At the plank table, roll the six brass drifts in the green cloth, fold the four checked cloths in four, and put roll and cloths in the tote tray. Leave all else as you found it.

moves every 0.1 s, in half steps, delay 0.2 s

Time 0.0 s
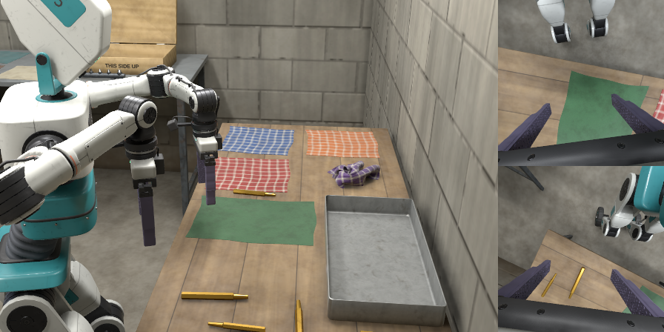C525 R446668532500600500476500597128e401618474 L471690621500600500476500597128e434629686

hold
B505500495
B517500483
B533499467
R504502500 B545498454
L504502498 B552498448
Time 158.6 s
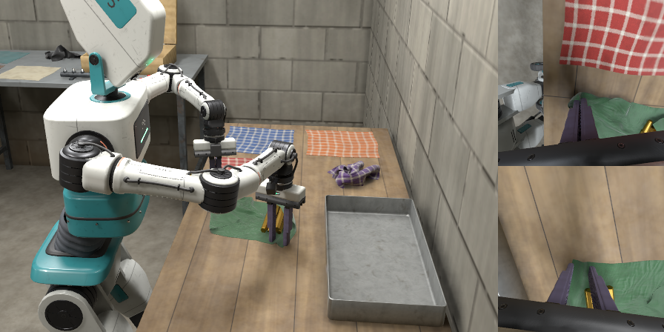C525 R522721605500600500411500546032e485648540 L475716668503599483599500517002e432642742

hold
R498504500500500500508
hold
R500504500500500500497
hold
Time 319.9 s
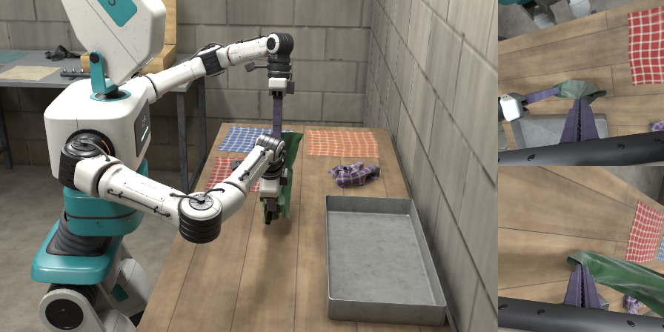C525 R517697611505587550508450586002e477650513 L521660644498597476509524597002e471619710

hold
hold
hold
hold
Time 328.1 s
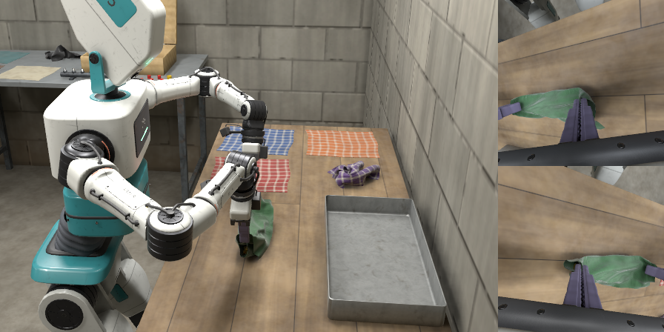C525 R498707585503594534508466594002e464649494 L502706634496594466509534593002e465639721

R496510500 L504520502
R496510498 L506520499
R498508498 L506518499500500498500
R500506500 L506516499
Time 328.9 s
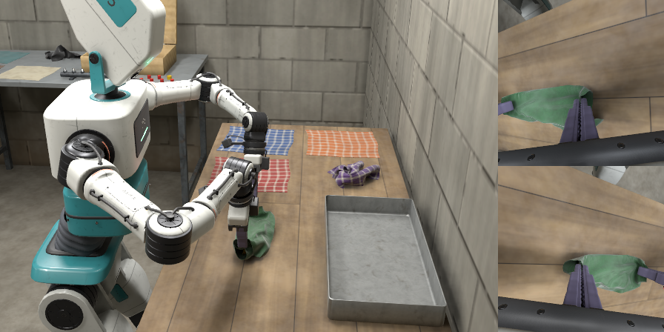C525 R497710585503594534508466594002e464650494 L504714633497594466509534594002e466644720

R500502500
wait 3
L500500502500500500520
L501498506
L501496506
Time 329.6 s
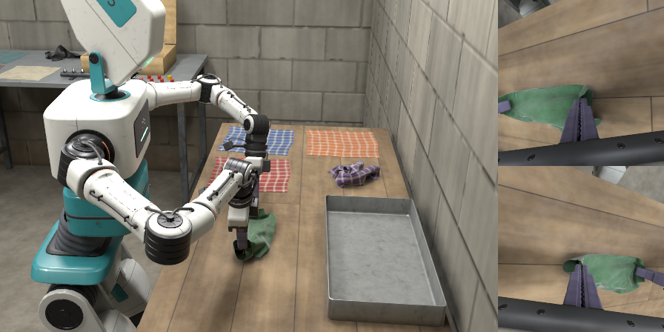C525 R497711585503594534508466594002e464651494 L504716633497594466509534593002e466644719

L501496506
L501498506
L501498506
L500498504
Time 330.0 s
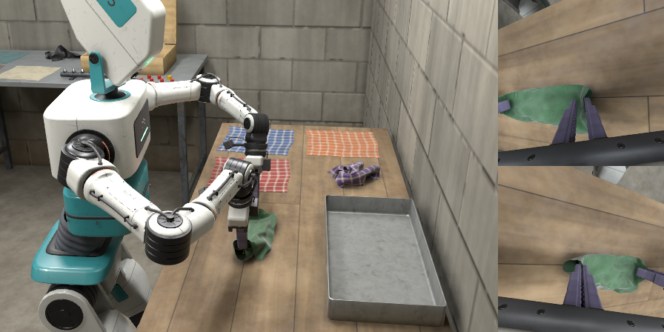C525 R497711585503594534508466594002e464651494 L504715634497594466509534594022e466644720

hold
hold
L501488506500500500512
L504476514
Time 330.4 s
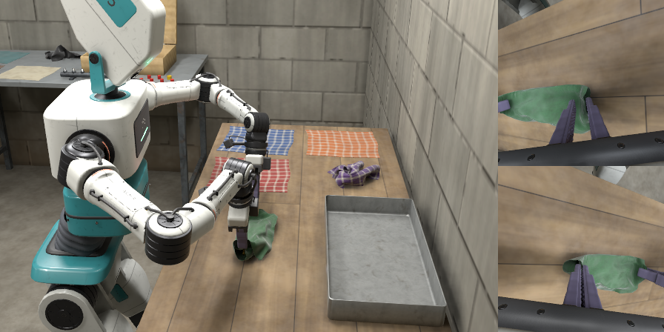C525 R497711585503594534508466594002e464651494 L504715635497594466509534593022e465644721

L510472521498500500500
L515472526496500500500
L522476530490500501500
L526480531484500502500
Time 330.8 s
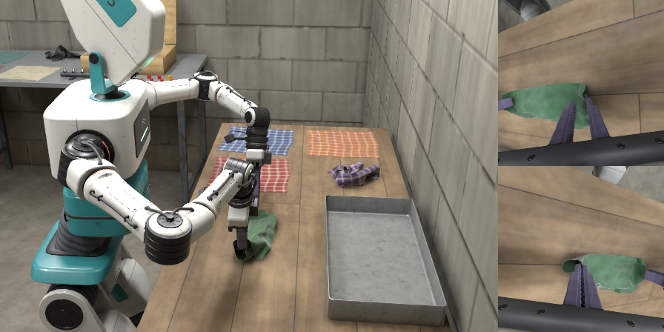C525 R497711585503594534508466594002e464651494 L505711638497594465509535593028e464643722

L526486529484500502500
L521490526486500502500
L519492522488500501500
L516492518492500501500
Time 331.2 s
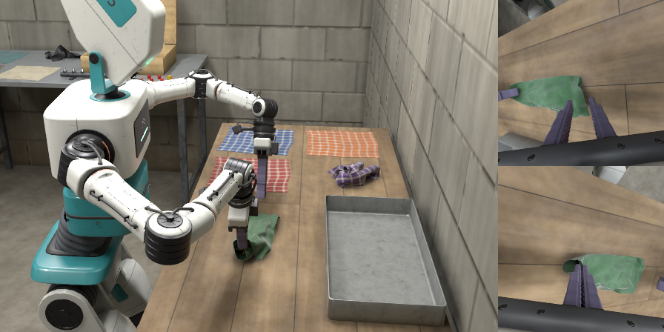C525 R497711585503594534508466594002e464651494 L511706645496590456509544589034e459643726

L509496511496500500500
hold
L500500500
hold
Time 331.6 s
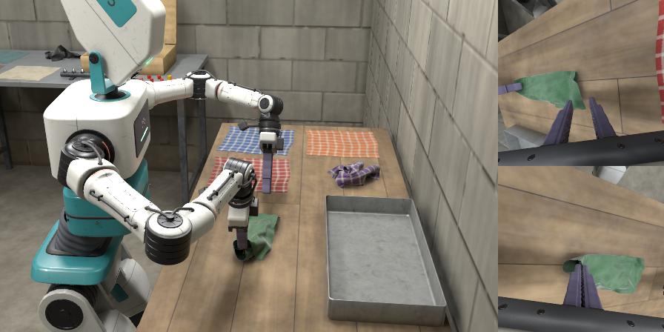C525 R497711585503594534508466594002e464651494 L514705648495587450508550586034e458644728

L502502498502500500473
L511508487514500498500e524484481
L519514474528500499500
L525516469534500498500
L525518471536500496500
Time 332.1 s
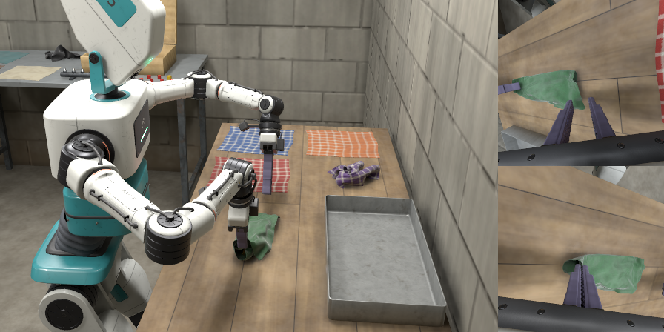C525 R497711585503594534508466594002e464651494 L515705647496589454509546588022e460643726

L523516471536498496500
L521518473534498496500
L516528480532500496500
L511540487528500497500
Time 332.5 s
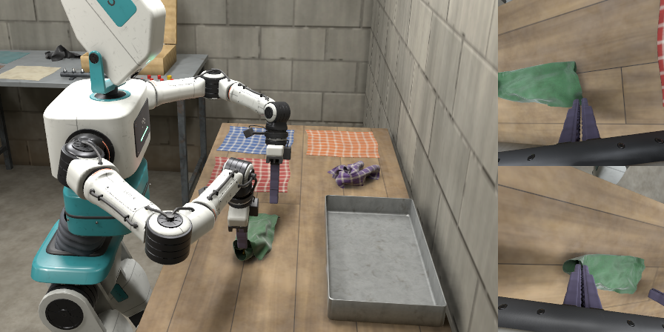C525 R497711585503594534508466594002e464650494 L520709641498598479509521597005e473638711

L505540491518500498500
L502536496
L500528500502500500500
L500520500
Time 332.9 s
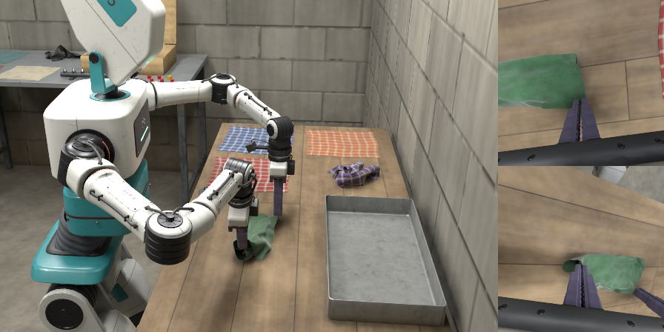C525 R497711585503594534508466594002e464650494 L522717637500600499509501600005e480639698

L500508498500500498497
L500504500
hold
L498504500500500502505
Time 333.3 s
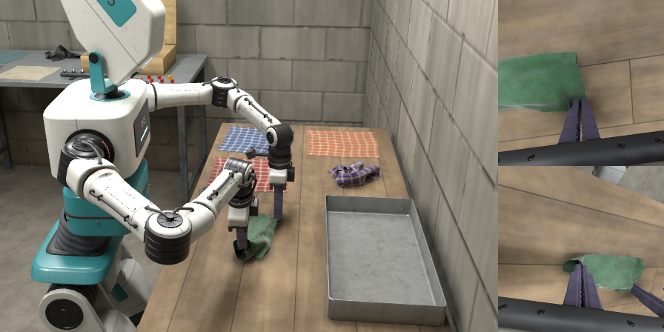C525 R497711585503594534508466594002e464650494 L523721637500600500509500600005e480641698

L498504502500500502507
hold
hold
hold
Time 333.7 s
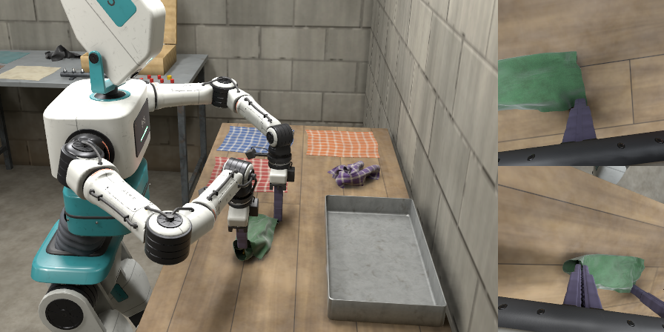C525 R497711585503594534508466594002e464651494 L523721637500600500509500600000e480641697

hold
L504504500
L510504499e502494496
L514504496
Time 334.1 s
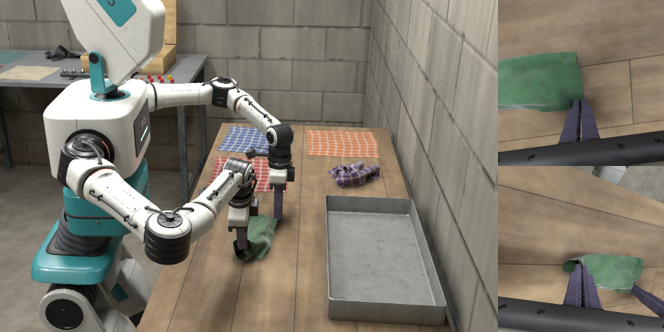C525 R497711585503594534508466594002e464651494 L523721637500600500509500600004e480641698

L514504496
L514504498
L514504498
L516504498
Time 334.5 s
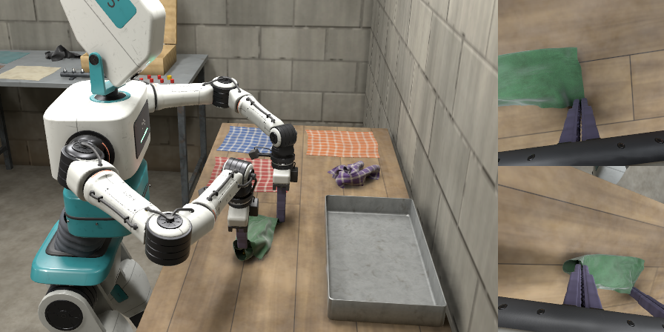C525 R497711585503594534508466594002e464651494 L525721636500600500509500600004e481640695

L516504498
L516504498
L516504498
L516504498
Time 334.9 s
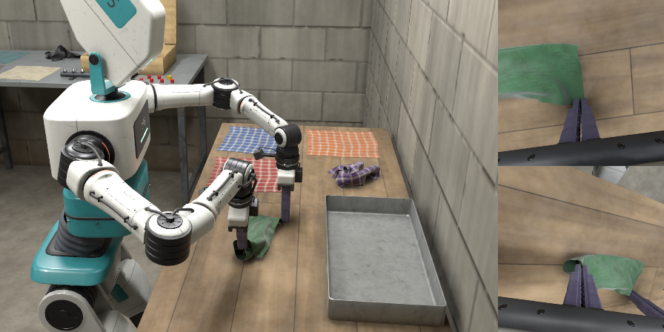C525 R497711585503594534508466594002e464651494 L528721636499600500509500600004e482640693

L514504496
L514504496
L514504498
L514504498
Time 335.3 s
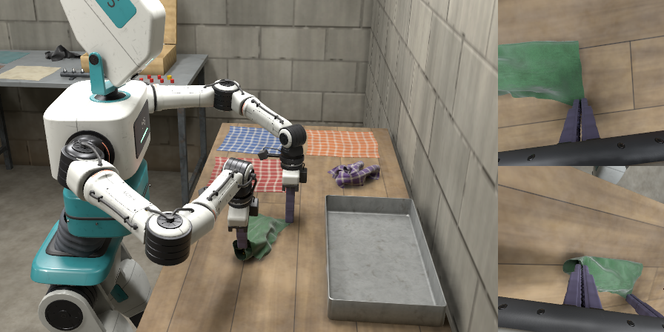C525 R497711585503594534508466594002e464651494 L531721635499600500509500600004e483641691

L512504499
L508504499
hold
hold
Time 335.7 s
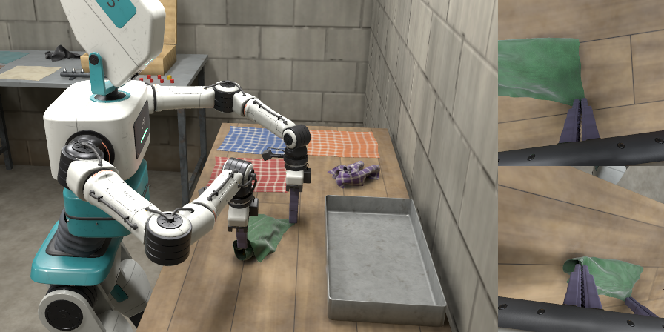C525 R497711585503594534508466594002e464651494 L534721635499600500509500600004e483641688

hold
L508504499
L514504496
L516504496
L516504496
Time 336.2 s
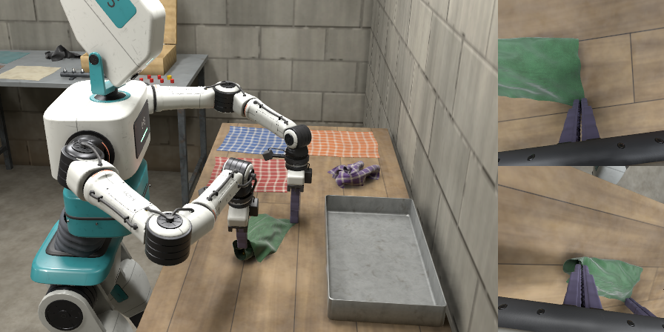C525 R497711585503594534508466594002e464651494 L535721635500600500509500600004e484641687

hold
hold
hold
hold
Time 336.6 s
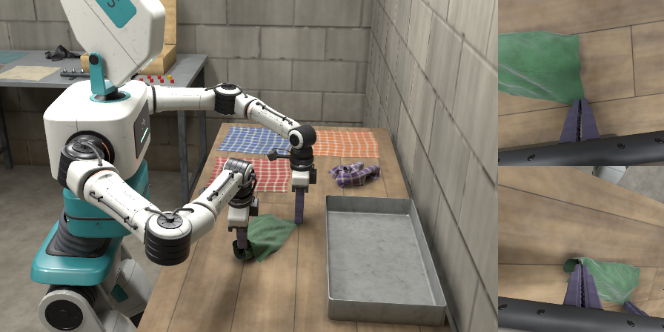C525 R497711585503594534508466594002e464651494 L538721634499600500509500600004e484642685

L500490500
L500476502
L493468509494500499500
L482468518486500500500
L471474528478500503500e471490580
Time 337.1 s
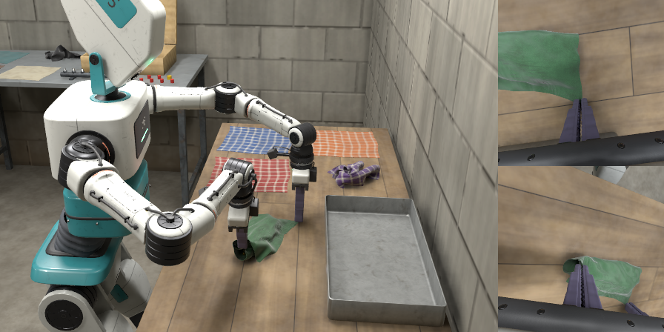C525 R497711585503594534508466594002e464651494 L538718634500600500509500600004e484641685

L462480533472500503500
L458484535470500503500
L458486535470502503500
L461488529470502503500
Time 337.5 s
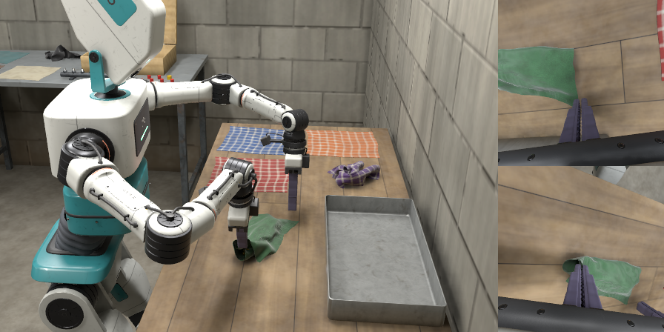C525 R497711585503594534508466593002e464650494 L532712640499599485509515598004e478639701

L460494523470500505500
L463500514470500505500
L466506506470500503500
L470508499472500503500
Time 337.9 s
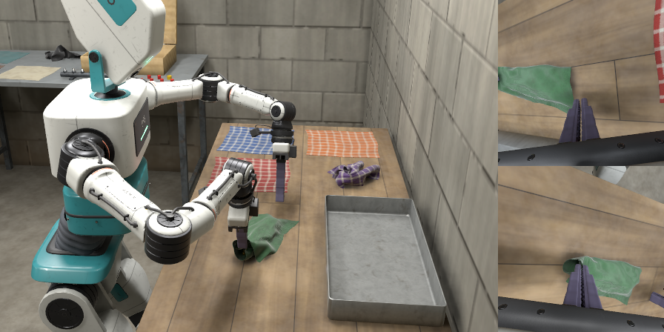C525 R497711585503594534508466594002e464650494 L523710646497593463509537592004e467643718

L473508497476500503500
L486504498486500502500
L496502498
hold
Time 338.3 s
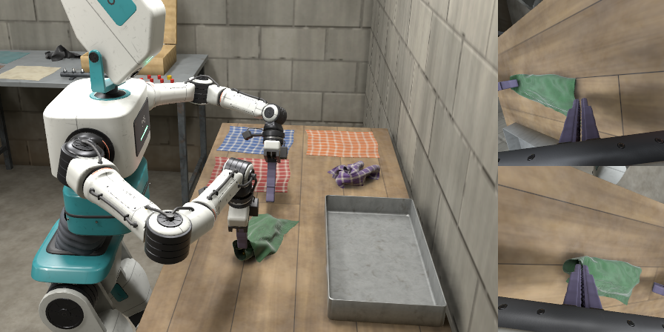C525 R497711585503594534508466594002e464650494 L516711647495583445508556583004e458648726

hold
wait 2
L500500500500500500540
hold
hold
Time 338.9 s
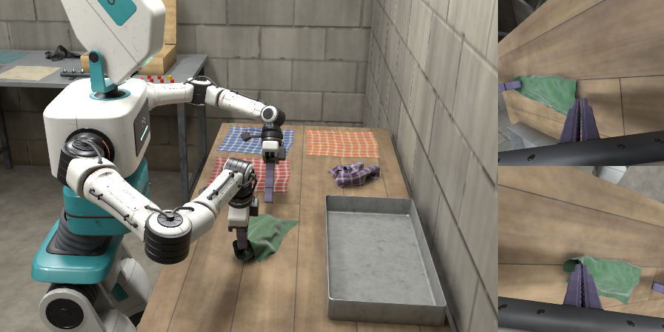C525 R497711585503594534508466594002e464650494 L516711646495582443507557582004e457649727

hold
hold
hold
hold
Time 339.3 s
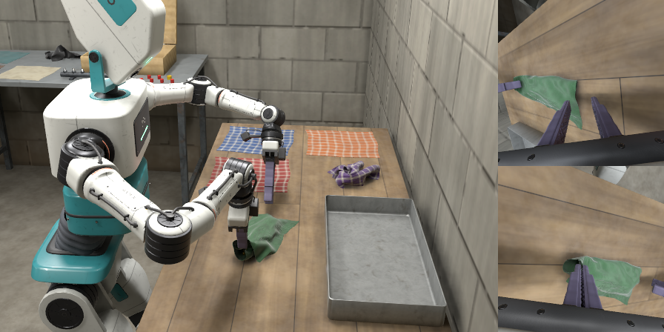C525 R497711585503594534508466594002e464650494 L515711646495582443508557582044e457649727

hold
L496500486510500499504
L491500471520500498500
L488498465526500497500e533472476
L488498467526500499500
L490504469522500499500
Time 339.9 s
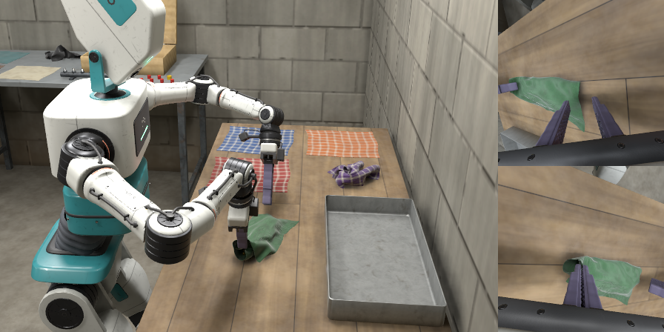C525 R497711585503594534508466594002e464650494 L514711642496587451508549587048e460647725

L493512471518500498500
L494520481
L499524488502500500500
L499524494
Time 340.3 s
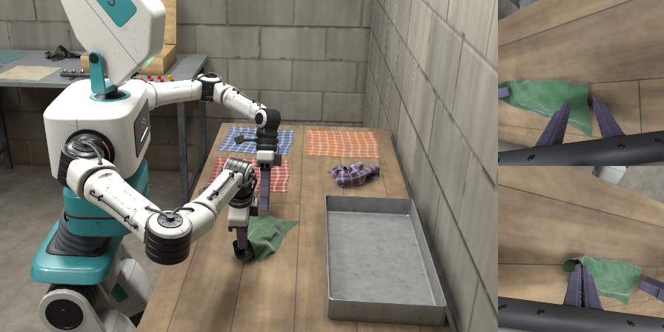C525 R497711585503594534508466594002e464651494 L512713636497594466509534593048e467643718

L500518498
hold
L500502500
hold
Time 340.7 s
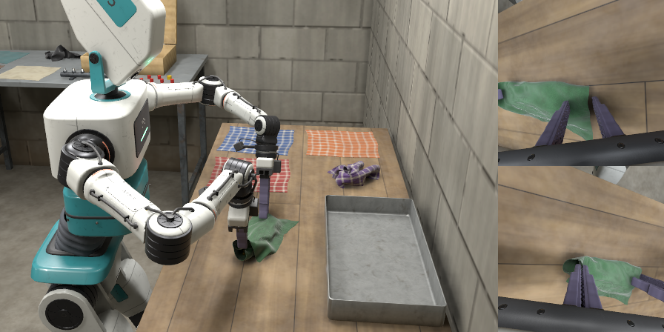C525 R497711585503594534508466594002e464651494 L512717635497594466508534594048e468645717

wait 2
L500502502506500499500
L502504502510500499500
L502504500512500499500
L500504500510500499500
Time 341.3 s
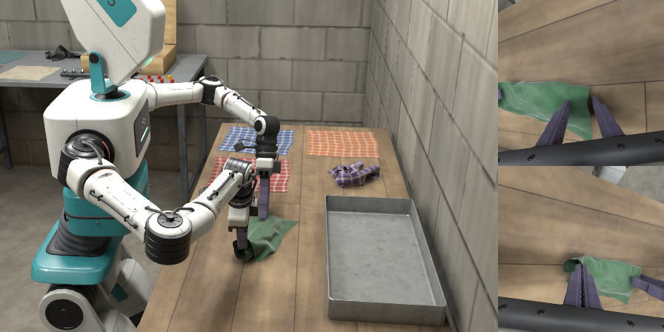C525 R497711585503594534508466594002e464651494 L512717635497594466508534594048e469645716

L500502500506500499500
hold
hold
L500500498496500500488
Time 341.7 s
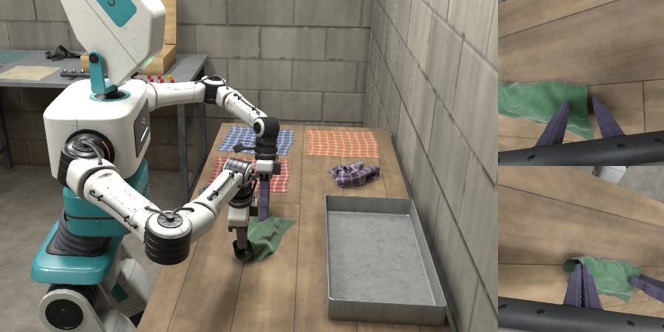C525 R497711585503594534508466594002e464651494 L512718635498596474509526596048e471644714

L499500494490500501500
L499500492488500501500
L499500494490500501500
L500500496494500501500
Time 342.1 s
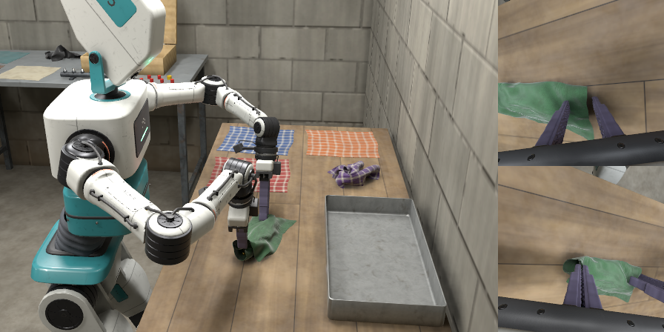C525 R497711585503594534508466594002e464651494 L512718634497596471509529595048e470645715

hold
hold
hold
hold
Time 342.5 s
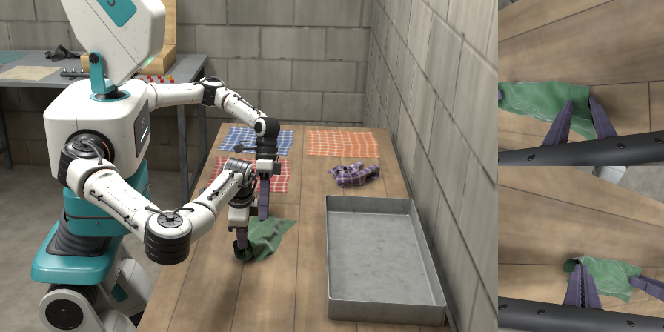C525 R497711585503594534508466594002e464651494 L512718634497594466508534594036e469646716

L500502496498500500490
L499502494496500500490
L499502494494500501490
L499502494494500501493
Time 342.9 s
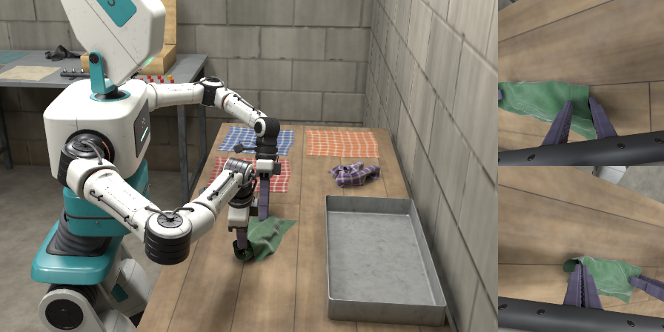C525 R497711585503594534508466594002e464651494 L512718633497594466508534594036e469646716

hold
hold
hold
hold
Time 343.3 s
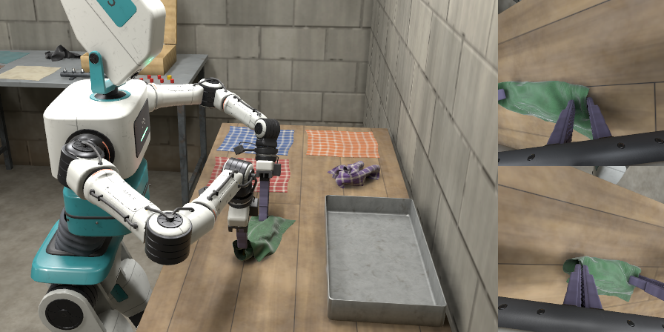C525 R497711585503594534508466594002e464651494 L512719632496593462508538592026e468647716

hold
L500500496500500500490
L499498494
L501498494
L502498496
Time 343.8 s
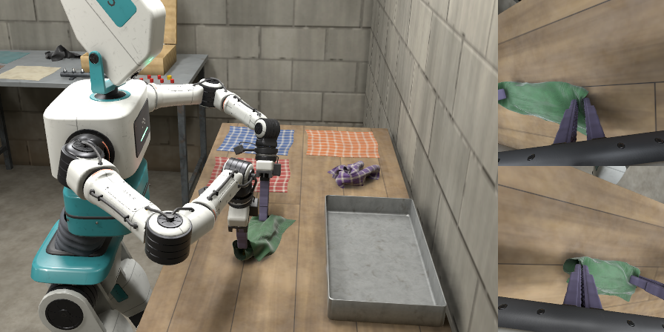C525 R497711585503594534508466594002e464651494 L512719632496593462508538592014e468647716

hold
L500500498
hold
hold
hold
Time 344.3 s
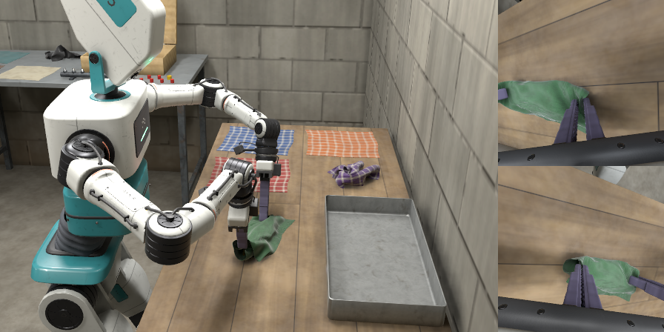C525 R497711585503594534508466594002e464651494 L512718631496593462508538592013e469647716

hold
L500500500
L500500500500500500493
L500498498500500500493
L500498496500500500493
L500498496
L500500496
L500498496
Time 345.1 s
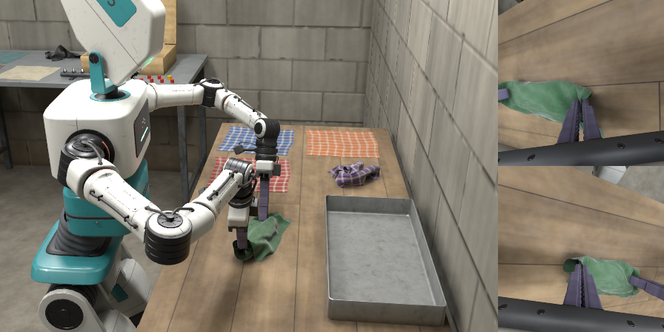C525 R497711585503594534508466594002e464651494 L511718630496593462508538592007e469647715

L500498496
hold
hold
hold
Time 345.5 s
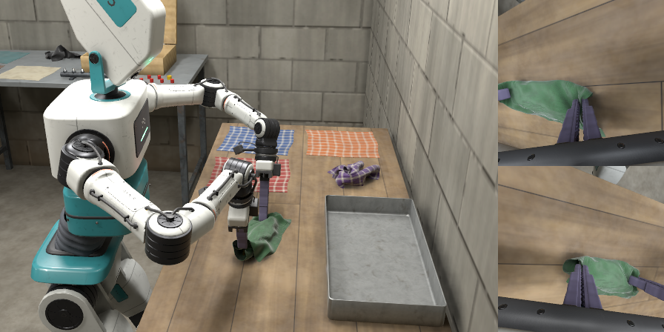C525 R497711585503594534508466594002e464651494 L511717630496593462508538592007e469647715

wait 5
R502496500 L502494502
R504490500 L502486502
R504488500 L502482502
R504488500 L502482502
R506488499 L502482502
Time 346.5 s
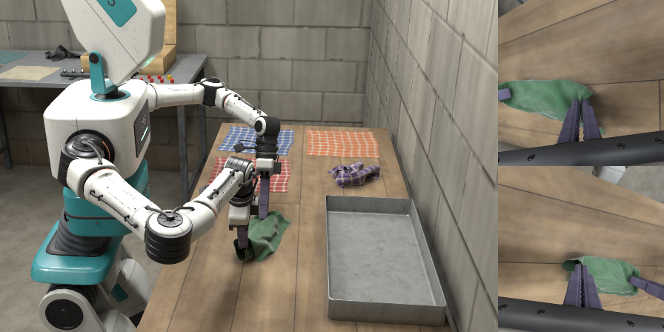C525 R498709585503594534508466594002e464650494 L512715630496593462508538592007e469646715

R506488499 L502482502
R506486499 L502480502
R506486501 L504480502
R508486501 L502482500502500500500e504482498
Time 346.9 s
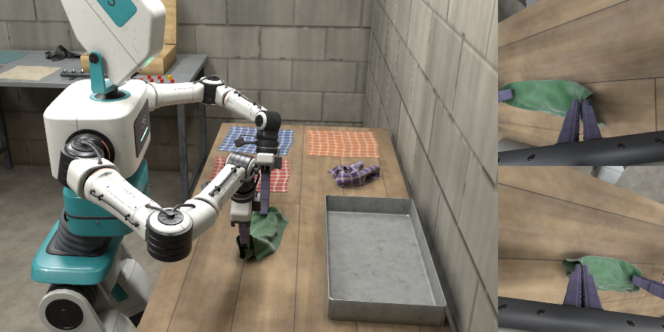C525 R499707585503594534508466594002e464649494 L512711630496593462508538592007e469645715

R508488499 L500484500504500500500
R508488497 L502482500
R508488499 L502484502502500500500
R510488499 L502484502504500500500
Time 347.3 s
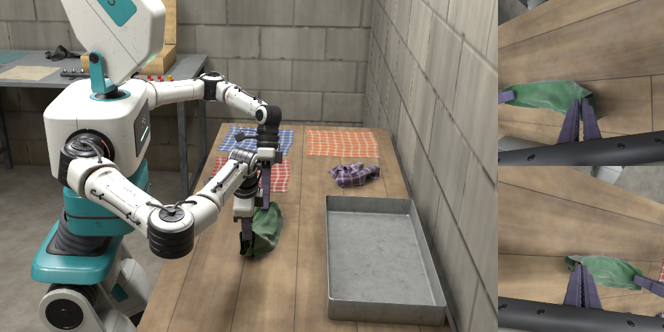C525 R501704585503594534508466594002e465648495 L513707630497593464508536593007e470641715

R508488499 L502484500
L502490500
R502496500
hold
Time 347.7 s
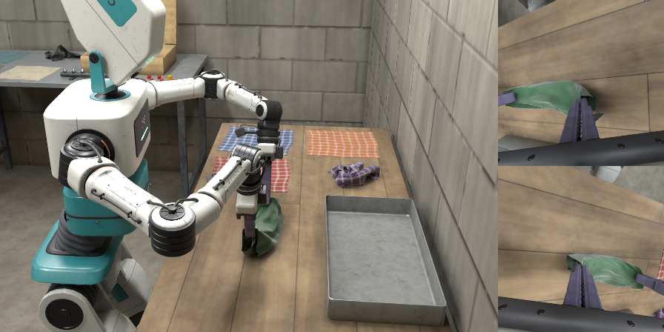C525 R502702585503594534508466594002e466647496 L513704631497594466509534593003e471640714

hold
hold
hold
hold
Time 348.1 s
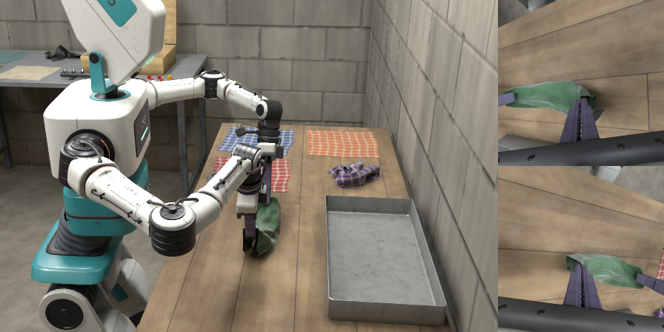C525 R503702585503594534508466594002e466647496 L513704631497594466508534593003e471640714

hold
hold
hold
hold
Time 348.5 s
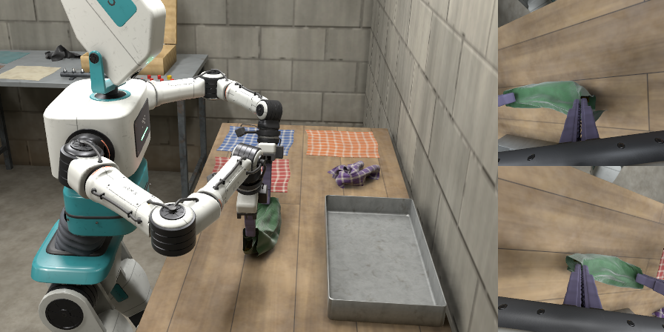C525 R503702585503594534508466594002e466647496 L513704631497594466508535593003e471640714

hold
hold
hold
hold
